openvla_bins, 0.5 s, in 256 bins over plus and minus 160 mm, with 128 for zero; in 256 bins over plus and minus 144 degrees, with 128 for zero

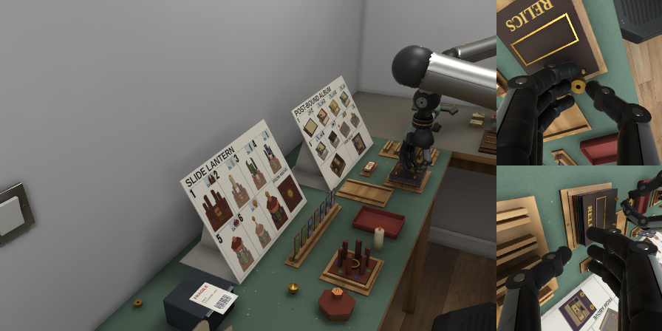R 616 -101 1569, -34 92 -19, -40 -32 -86, 17, tips 0 -18 145, 23 17 146, 0 17 147, -23 17 147. L 539 4 1428, 3 87 50, 49 42 -76, 15, tips 0 16 145, 23 -11 146, 0 -17 147, -23 -12 146. Base. Camera 785, -5 -88 -47

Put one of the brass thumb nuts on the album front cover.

128 128 128 128 128 128 36 128 128 128 128 128 128 128 128 128 128 128 128 135 141 131 132 125 128 1 128 128 128 128 128 128 128 128 127 128 128 128 128 128 128
